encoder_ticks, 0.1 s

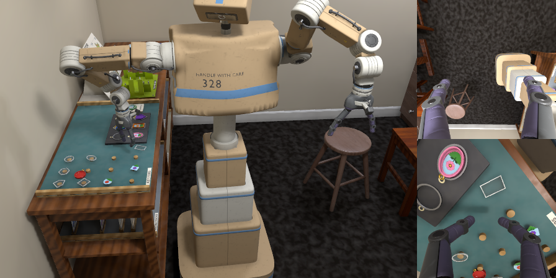R joints -28 95 -97 134 42 -31 25, -63 -439 72, 0 0 -100, 78 63 0, 41, tips 0 -29 146, 0 28 147. L joints 141 -14 131 110 49 38 -92, 359 387 345, 0 0 -100, 0 -100 0, 126, tips 0 75 146, 0 -74 147. Torso joints 595. Base. Camera 1364 -204 1070, -81 8 -58, 11 99 -1
1732,3132,943,3577,2530,1696,2338,41,0,-29,146,0,28,147,3654,1892,3535,3300,2608,2479,998,126,0,75,146,0,-74,147,595,0,0,2048

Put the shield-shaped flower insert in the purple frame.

1819,3171,1093,3625,2264,1611,2361,40,0,-29,146,0,29,147,3654,1893,3535,3300,2609,2479,997,126,0,75,146,0,-74,147,595,0,0,2048
